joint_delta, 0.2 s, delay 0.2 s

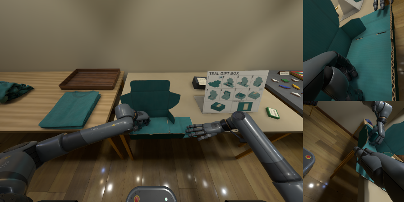R joints -7 47 4 107 93 -86 -75, 414 -317 778, 2 16 -99, 9 98 16, 28, tips 58 103 74, 33 142 96, 6 153 102, -22 144 97. L joints 32 51 -59 120 40 -56 24, 486 53 800, -3 4 -100, -66 75 5, 29, tips 17 -24 124, 26 -69 124, 6 -70 124, -15 -70 121. Torso joints 622. Base. Head 0 45. Camera 129 0 1380, 71 0 -71, 0 -100 0

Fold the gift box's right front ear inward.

R334482543640478548516501t500500500i500500500m500500499r500500500 L503490489482498494498508t500500500i501484502m500501501r500500500 B500500500
